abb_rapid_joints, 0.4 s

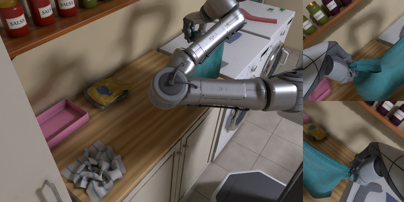R joints 121 78 -92 123 -92 65 -110, 505 -147 384, 4 9 -100, 99 10 5, 0, tips 19 51 131, 27 61 136, 7 58 135, -11 54 132. L joints 76 63 -35 143 78 -96 79, 506 126 408, 6 -11 -99, -97 25 -9, 0, tips 19 -52 131, 22 -64 136, 6 -58 134, -11 -55 131. Torso joints 767. Base. Camera 47 970 915, 47 -58 -67, -78 -63 0
T_ROB_R: MoveAbsJ [120.5,77.8,-92.2,123.0,-91.5,64.5,-109.7], vmax, fine, tool0;
T_ROB_R: g_MoveTo 0.0;
T_ROB_R: Set_thumb [18.9,51.0,131.0];
T_ROB_R: Set_index [26.6,61.2,135.7];
T_ROB_R: Set_middle [6.5,58.0,134.9];
T_ROB_R: Set_ring [-11.2,53.5,131.6];
T_ROB_L: MoveAbsJ [76.5,63.4,-35.1,142.7,77.6,-95.9,79.0], vmax, fine, tool0;
T_ROB_L: g_MoveTo 0.0;
T_ROB_L: Set_thumb [19.0,-52.0,131.2];
T_ROB_L: Set_index [22.3,-63.7,136.4];
T_ROB_L: Set_middle [6.1,-58.0,134.3];
T_ROB_L: Set_ring [-10.8,-54.7,131.4];
Set_torso [766.6];
Set_base [0.0,0.0,0.0];

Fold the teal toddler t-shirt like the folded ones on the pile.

T_ROB_R: MoveAbsJ [116.8,76.0,-93.3,122.4,-96.8,61.8,-107.6], vmax, fine, tool0;
T_ROB_R: Set_thumb [21.7,78.2,115.1];
T_ROB_R: Set_index [21.3,38.6,125.1];
T_ROB_R: Set_middle [5.9,47.2,129.2];
T_ROB_L: MoveAbsJ [72.6,62.0,-38.3,141.6,71.0,-94.1,77.4], vmax, fine, tool0;
T_ROB_L: g_MoveTo 0.1;
T_ROB_L: Set_thumb [22.0,-79.0,115.2];
T_ROB_L: Set_index [21.2,-38.3,125.2];
T_ROB_L: Set_middle [6.1,-49.0,129.2];
T_ROB_L: Set_ring [-10.9,-55.1,131.4];
Set_base [0.0,-0.1,0.0];
